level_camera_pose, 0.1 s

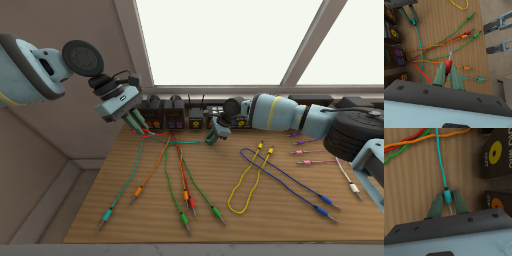R 86 489 396, -38 93 -4, -12 0 99, 27. L -156 292 281, 39 91 -15, -37 0 -93, 13. Base. Head 0 46. Camera 504, 0 72 70, 100 0 0
R522622349462593496488500599027 L461573320539591485463500407013 B500500500 E500500

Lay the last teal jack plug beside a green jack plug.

R522623349462593496488500599000 L461573320539591485463500407000
